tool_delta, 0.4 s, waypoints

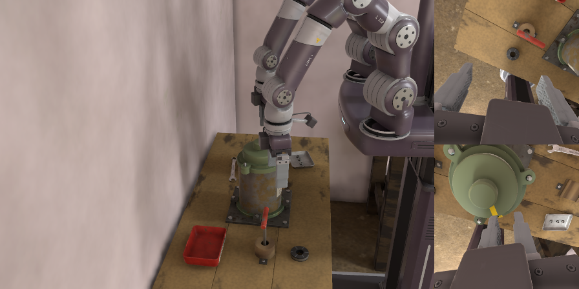R 129 683 1358, 0 100 1, -30 -1 95, 22. L 127 655 1023, 1 100 0, -9 0 100, 94. Base. Camera 1728, -2 48 87, 100 5 0

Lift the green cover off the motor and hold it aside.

R532470497500501519500 L500500500500500500500 B500500500
